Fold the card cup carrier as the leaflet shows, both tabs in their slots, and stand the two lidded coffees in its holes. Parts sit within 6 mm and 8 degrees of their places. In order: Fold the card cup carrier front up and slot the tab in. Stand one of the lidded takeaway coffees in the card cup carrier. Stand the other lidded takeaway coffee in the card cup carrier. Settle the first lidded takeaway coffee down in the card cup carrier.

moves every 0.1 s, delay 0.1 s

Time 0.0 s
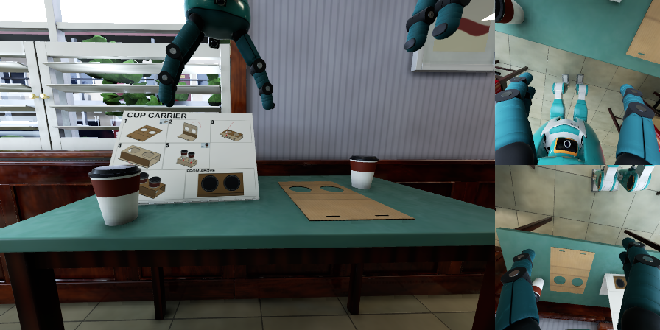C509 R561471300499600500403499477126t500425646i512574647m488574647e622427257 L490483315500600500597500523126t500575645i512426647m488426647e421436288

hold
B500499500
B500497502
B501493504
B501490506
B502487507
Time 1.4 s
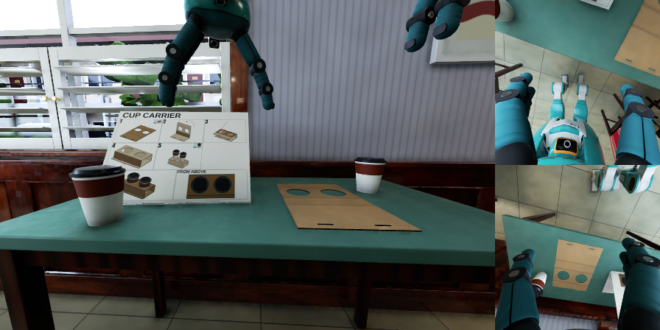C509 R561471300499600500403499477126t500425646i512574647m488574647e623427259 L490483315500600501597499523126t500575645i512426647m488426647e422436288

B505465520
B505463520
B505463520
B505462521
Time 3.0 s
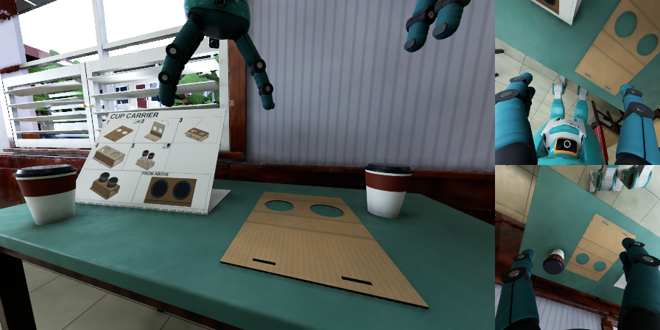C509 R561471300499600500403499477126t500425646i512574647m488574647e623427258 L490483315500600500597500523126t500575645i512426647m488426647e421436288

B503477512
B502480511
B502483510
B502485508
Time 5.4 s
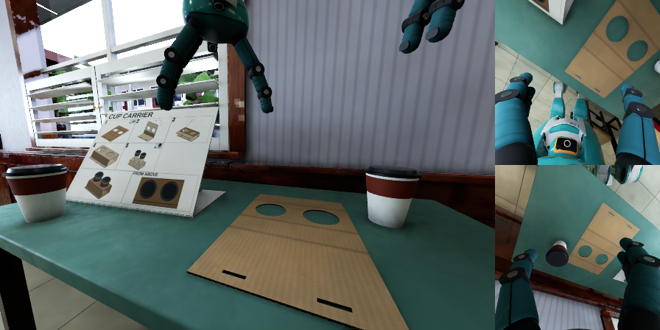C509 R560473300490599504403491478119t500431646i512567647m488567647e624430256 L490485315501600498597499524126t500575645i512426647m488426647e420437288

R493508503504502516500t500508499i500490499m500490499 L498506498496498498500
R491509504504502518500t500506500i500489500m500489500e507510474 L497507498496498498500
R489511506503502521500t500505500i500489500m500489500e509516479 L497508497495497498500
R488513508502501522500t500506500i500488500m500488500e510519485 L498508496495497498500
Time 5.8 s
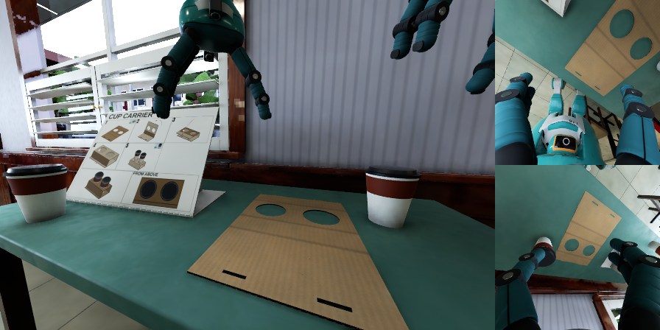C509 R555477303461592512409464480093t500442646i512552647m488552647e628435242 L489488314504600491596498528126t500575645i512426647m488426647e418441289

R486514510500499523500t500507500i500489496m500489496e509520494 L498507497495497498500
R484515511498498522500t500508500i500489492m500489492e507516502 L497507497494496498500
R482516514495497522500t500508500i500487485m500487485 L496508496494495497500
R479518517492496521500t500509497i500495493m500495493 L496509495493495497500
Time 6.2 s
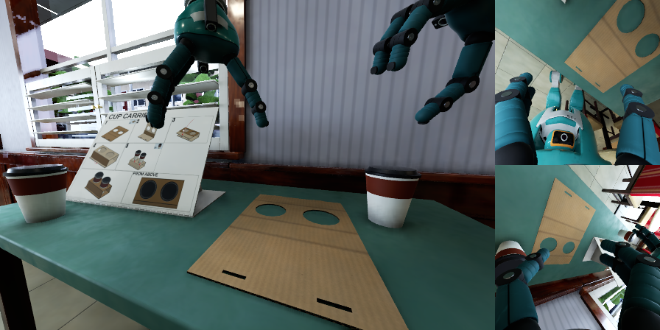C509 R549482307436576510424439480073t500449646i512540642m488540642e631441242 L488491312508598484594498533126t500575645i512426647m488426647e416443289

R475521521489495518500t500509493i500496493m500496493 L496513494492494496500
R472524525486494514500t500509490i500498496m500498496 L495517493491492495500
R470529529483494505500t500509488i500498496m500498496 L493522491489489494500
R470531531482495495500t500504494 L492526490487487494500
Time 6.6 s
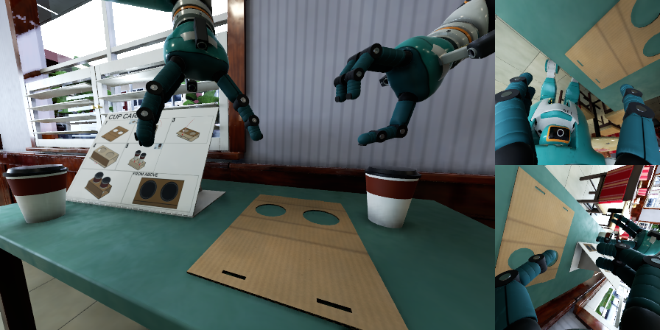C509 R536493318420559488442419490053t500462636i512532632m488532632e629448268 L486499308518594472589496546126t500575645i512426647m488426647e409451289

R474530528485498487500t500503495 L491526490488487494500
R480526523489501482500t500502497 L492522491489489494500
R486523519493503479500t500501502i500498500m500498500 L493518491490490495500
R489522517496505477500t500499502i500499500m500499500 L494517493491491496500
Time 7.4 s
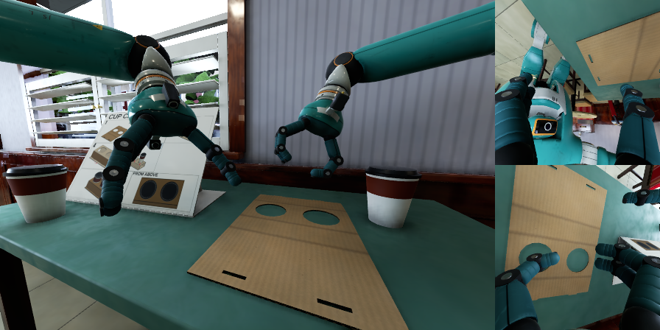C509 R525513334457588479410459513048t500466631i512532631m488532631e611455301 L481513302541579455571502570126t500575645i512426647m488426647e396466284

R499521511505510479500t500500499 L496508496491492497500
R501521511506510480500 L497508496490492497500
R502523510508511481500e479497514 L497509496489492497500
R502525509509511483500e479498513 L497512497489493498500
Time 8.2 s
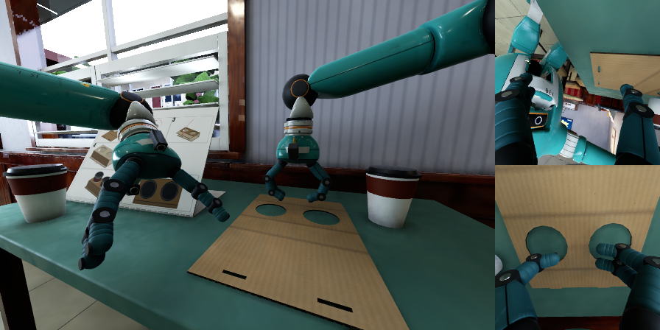C509 R527533343500600499406500535049t500466630i512532631m488532631e593457314 L479526299556563446557518580126t500575645i512426647m488426647e391478280

hold
hold
R499507500 L500503502
R498514500500501500500 L501507503
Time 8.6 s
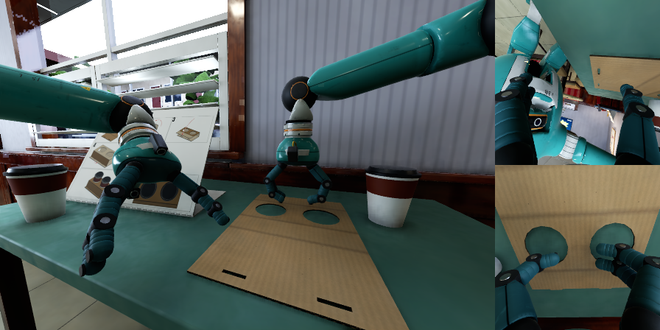C509 R527534343500600500406500535049t500466630i512532631m488532631e593457315 L479526299556563446557517580126t500575645i512426647m488426647e391478280

R499516500 L501508502
R499513500 L500507501
R500509500 L500507500
R500506500t500504499i500496499m500496499 L500508500
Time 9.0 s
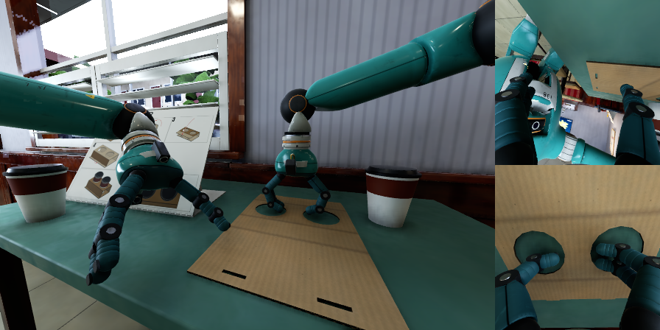C509 R527540343500600500407500536049t500466630i512532631m488532631e592460316 L479529299556563446557518580126t500575645i512426647m488426647e392480280

Rt500512499i500488499m500488499 L500508500
Ri500488500m500488500 L500507500
Rt500506500i500489500m500489500 L500506500
Rt500499500i500500499m500500499 L500506500
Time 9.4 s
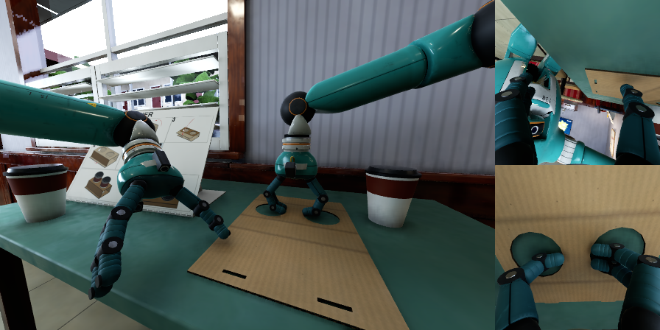C509 R526541343500600500407500536035t500473630i512525631m488525631e592460316 L479532300556563446558517580126t500575645i512426647m488426647e392481280

Rt500505496i500496497m500496497 L500507500
Rt500512494i500492496m500492496 L500508500
Rt500515492i500489495m500489495 L500509500
R500501500t500515493 L500512500
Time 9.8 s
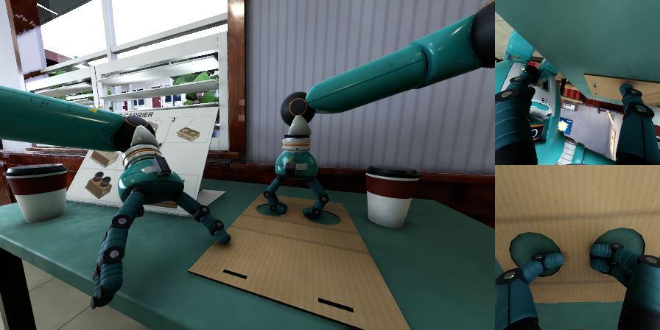C509 R527541343500600500407500536035t500473630i512525630m488525630e592460316 L479534300556563447558515580126t500574646i512426647m488426647e392483280

Rt500516492i500487495m500487495
hold
Lt500503499
hold
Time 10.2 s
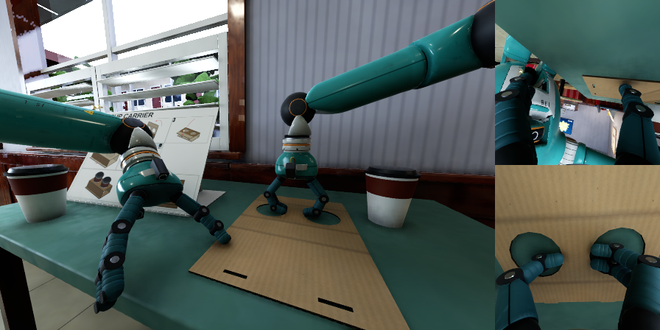C509 R527541343500600500407500536035t500473630i512525630m488525630e592460316 L479535300558563449558512580126t500573646i512426647m488426647e392483279

L500509499
R500497500503500499500
R499493500506500498500 Lt500504498
R499489499510500497500
R499485498514500495500 Lt500505498
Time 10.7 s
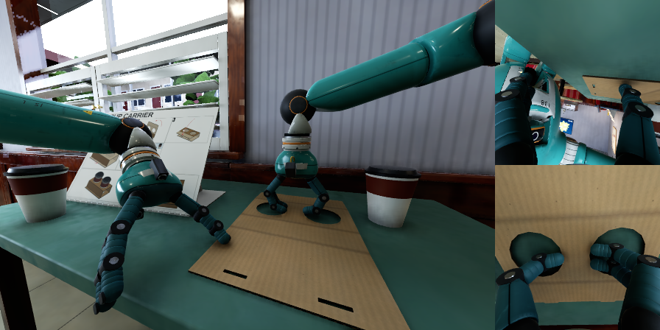C509 R527540343502600504407500536035t500473630i512525630m488525631e592459316 L479535300558563449558512580126t500573646i512426647m488426647e391483279

R498482496518500493500e492485501
R497480495520500492500 Lt500505498
R495479493521500492500 Lt500505498
R495479491521499493500
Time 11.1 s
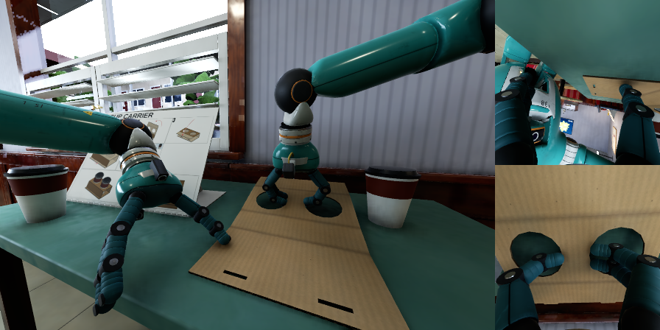C509 R527533342512595529407501537035t500473630i512525631m488525631e590455316 L479535300558563449558512580126t500574646i512426647m488426647e392483279

R494479490521499493500 Lt500506498
R494482490520500493500
R494485491517500494500
R495489493513500496500 Lt500506497
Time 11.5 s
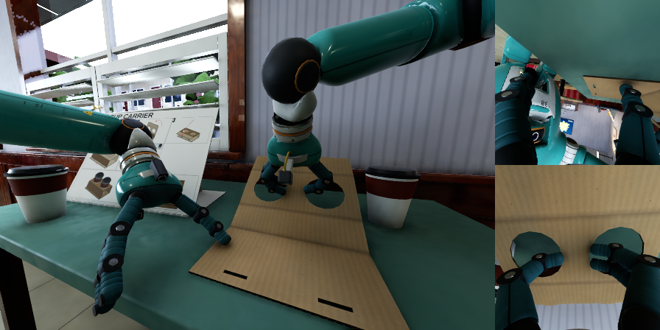C509 R525524338523578559407500537035t500473630i512525631m488525631e577452320 L479535300558563449558512580126t500575646i512426647m488426647e391483279

R498495498505500499500
R500501503497500502500
R502507508489500504500
R503512511483500506500e525496491
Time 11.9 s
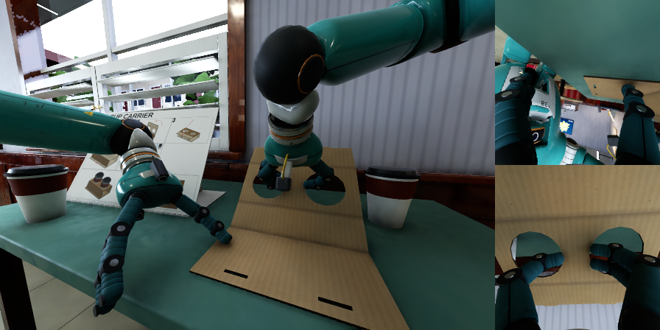C509 R524523337524574563407500536035t500473630i512525631m488525631e576453321 L479535300558563448558512580126t500577645i512426647m488426647e392483279

R504515511480501508500e526499490 Lt500503499
R504516510481501508500 Lt500502499
R503514508484500506500
R501511505488500505500t500513494i500491496m500491497
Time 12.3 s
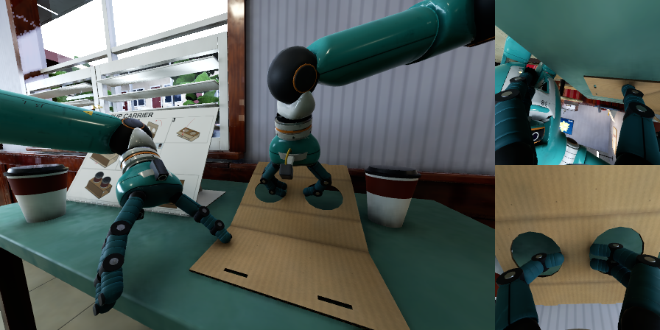C509 R526529341515591538407500536035t500473630i512525631m488525631e588453316 L479535300558563448558512580126t500577645i512426647m488426647e391483279

R500507502494500503500t500504498i500497499m500497499 Lt500501499
Rt500499500i500501500m500501500
Rt500498500i500502500m500502500 Lt500501500
Rt500496500i500504500m500504500
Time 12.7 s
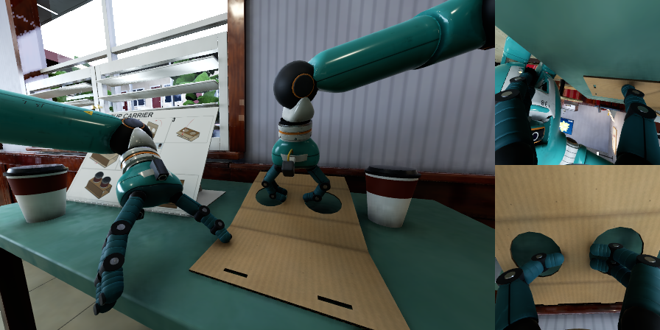C509 R526532342511595531407499536035t500472630i512525631m488524631e590454316 L479535300558563449558512580126t500577644i512426647m488426647e391483279

Rt500495500i500505500m500505500 Lt500500501
Rt500494500i500507500m500506500
Rt500496500i500505500 Lt500499500
R501500501t500498500
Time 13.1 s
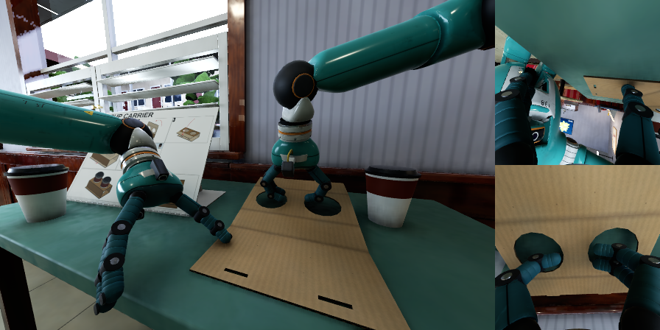C509 R526532342511594531407499536045t500468630i512529631m488529631e590454316 L479535300558563449558512580126t500577645i512426647m488426647e392483279

R500498500499500500500 Lt500499500
R500494500498500500500t500501500
R499489500497497500500t500501500
R499485500497493500500 Lt500498501
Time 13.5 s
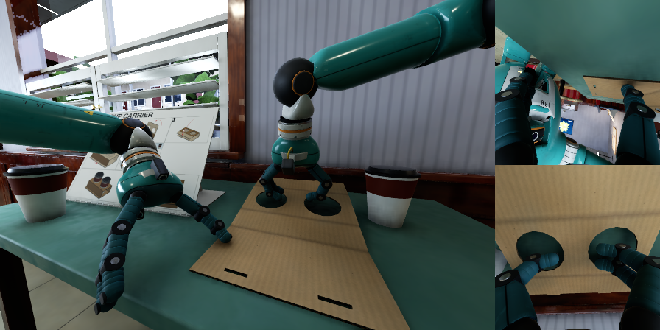C509 R526530341511595530407500536049t500466630i512532631m488532631e590453316 L479535300558563449558512580126t500576645i512426647m488426647e392483279

R499485503496487501500
R498487507495482501500t500504499i500496499m500496499
R497489510494479501500t500512499i500488499m500489499
R497491511494478500500t500503499i500497499m500497499 Lt500498501
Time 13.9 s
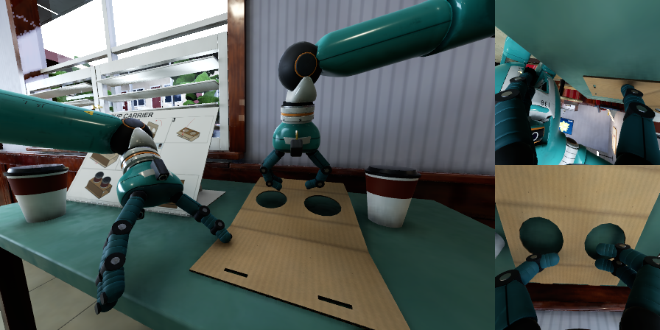C509 R525523343504597525401500515046t500468630i512531631m488530630e594451313 L479535300558564449558512580126t500576645i512426647m488426647e392483280

R498493512494477500500t500504500i500498500m500498500
R498495512494477501500t500503500i500495500m500496500e502497498
R497495513494476501500t500504500i500495500 Lt500497501
R497495513494477500500i500495500
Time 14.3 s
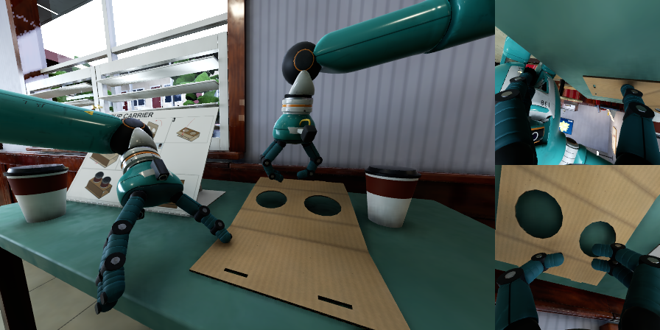C509 R524520347496598517401499484036t500474630i512526631m488526630e595450312 L479535300558564449558512580126t500576645i512426647m488426647e392483279

R498497513493477500500t500499500i500499500m500499500
R498497513494476501500t500504497i500496498m500496498
R498498513494477501500t500501500i500499500m500499500
R497498514493477501500t500502499i500497499m500498500
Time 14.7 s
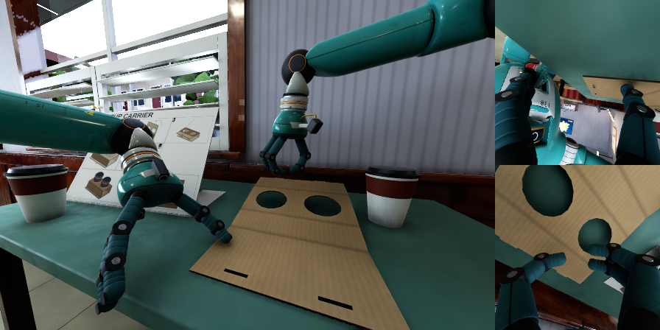C509 R522518352491599506413495451029t500476629i512522630m488522630e593452314 L479535300558564449558512580126t500576645i512426647m488426647e392483279

R497498515493477501500t500505499i500495499m500495499 Lt500497501
R498499516493477501500t500501500i500499500m500500501
R499500517492477502500t500500501i500502501
R499501518491477503500e476506510
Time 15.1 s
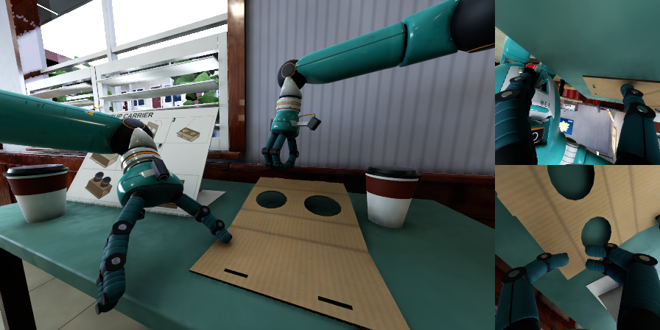C509 R521517358489599490438486423021t500480628i512518629m488518630e584456319 L479535300558564449558512580126t500576645i512426647m488426647e392483280

R500502520490480503500e471508512
R501503521490483503500m500501500
R503506517491489503500 Lt500496502
R503505512493495503500 Lt500496502
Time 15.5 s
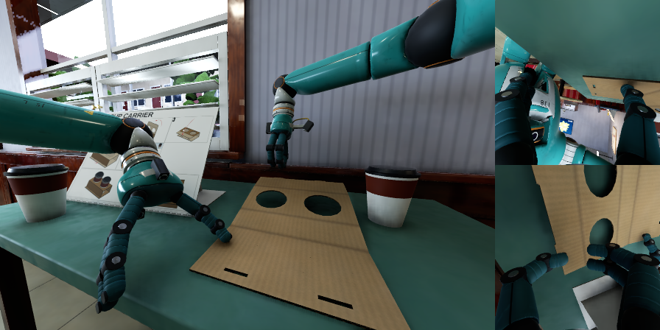C509 R522517366489596473463471412025t500479629i512521630m488520630e572460323 L479535300558564449558512580126t500576645i512426647m488426647e392483280

R502503506
R501501502499500500500
hold
R500501501
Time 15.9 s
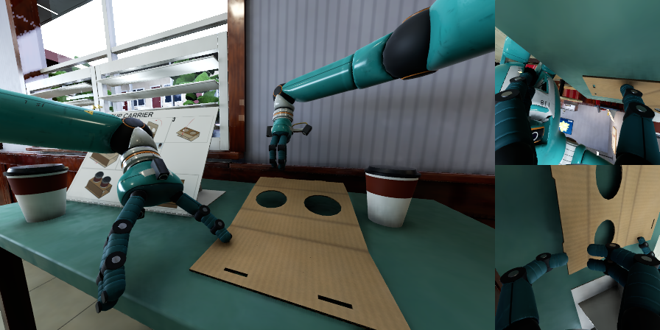C509 R522518368487594468466466413025t500479629i512521630m488521630e569462324 L479535300558564449558512581126t500575645i512426647m488426647e392483280

R500503502500500500500
R500514506499500500500
R500525509498499501500
R500528506498499501500
R500524501498500501500
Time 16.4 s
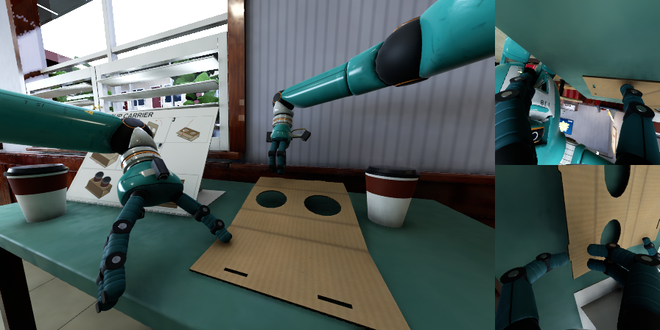C509 R522525370487593466467464413025t500479629i512521630m488521630e564468325 L479535300558564449558512580126t500575645i512426647m488426647e392483280

R497516492
R493510484498500501500t500504500i500496500m500496500
R493501481498500501500t500505500i500495500m500495500e513494499
R494494482498500501500e512492499 Lt500496502
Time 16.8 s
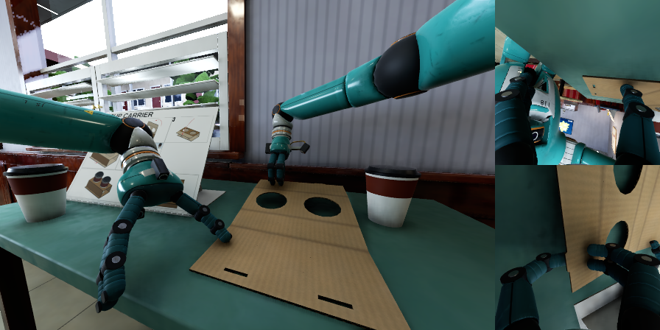C509 R520531366486592463467461414022t500480629i512519630m488519630e568469324 L479535300558564449558512581126t500575645i512426647m488426647e392483280

R495479486498500501500t500503500i500495500m500495500e510487498
R495467490497500501500t500497500i500495500m500495500
R495463490496501501500t500497500i500495500m500495500
R495468488495500502500i500495500m500495500 Lt500496501
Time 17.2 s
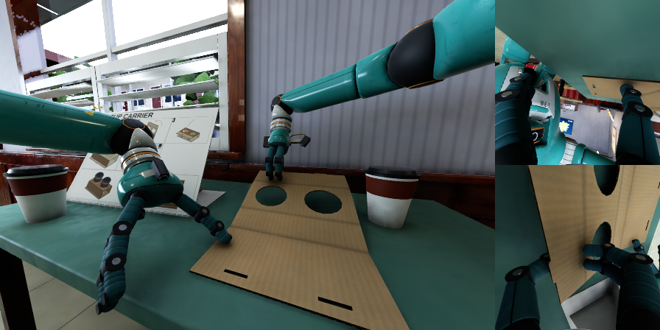C509 R518521359485591461468458415015t500482630i512514630m488513630e572463323 L479535300558564449558512581126t500575646i512426647m488426647e392483279

R495472487495500502500i500495500m500495500
R495475487495500501500i500495500m500495500
R494478486495500502500i500495500m500495500
R494481486494500502500t500503499i500498500m500498500
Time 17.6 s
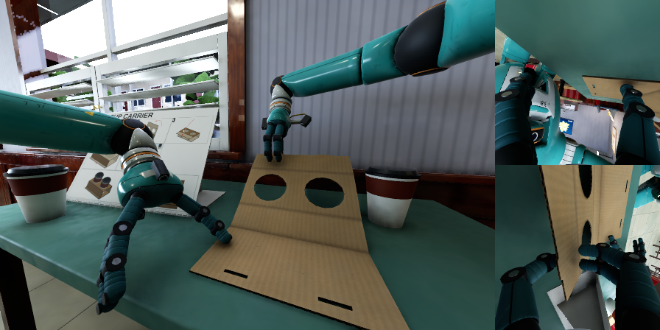C509 R516510354483588455468452418013t500479630i512509631m488509631e573460323 L479535300558564449558512581126t500575645i512426647m488426647e392483279

R496485490495500501500t500509497i500497498m500497498
R497489493497500501500t500514493i500494495m500494495e501493499
R498494496t500516490i500491493m500491493
R499497499501500500500t500512493i500493495m500493495
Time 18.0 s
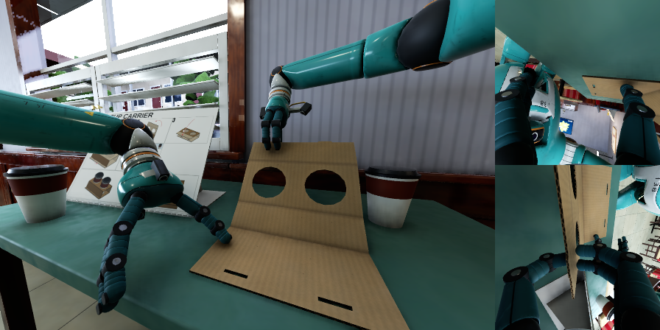C509 R514504349481584450470446422003t500485628i512505629m488505629e574458322 L479535300558564449558512581126t500575645i512426647m488426647e392483279

R498498497507500498500t500511494i500492496m500491496
R497497494514500495500
R496496491517500494500t500511494i500491496
R495497489517500493500t500512494m500490495
